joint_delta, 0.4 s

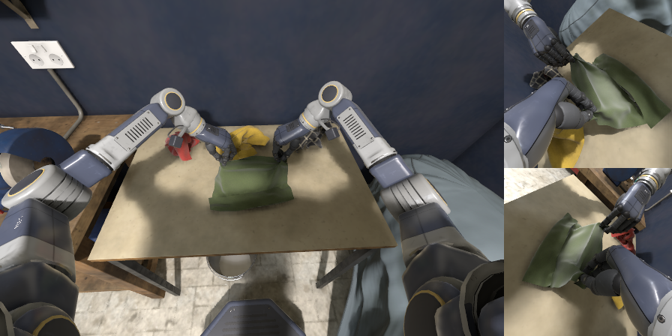R joints 29 66 -56 60 86 -91 -67, 565 -137 909, 0 -1 -100, -1 100 -1, 0, tips 20 52 122, 21 66 125, 5 47 125, -12 51 122, -28 53 109. L joints 27 75 -75 62 101 -76 -61, 561 71 908, 0 0 -100, 0 100 0, 0, tips 12 -47 123, 22 -53 127, 3 -63 125, -13 -51 121, -27 -53 109. Torso joints 546. Base. Head -3 50. Camera 112 -5 1402, 64 -3 -77, -5 -100 0

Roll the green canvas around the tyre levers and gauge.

R547475502620497471570500t498513493i500489497m500495497r500500500l500500500 L560498496624491495573500t505483492i497516493m500505498r500500500l500500500 B500500500
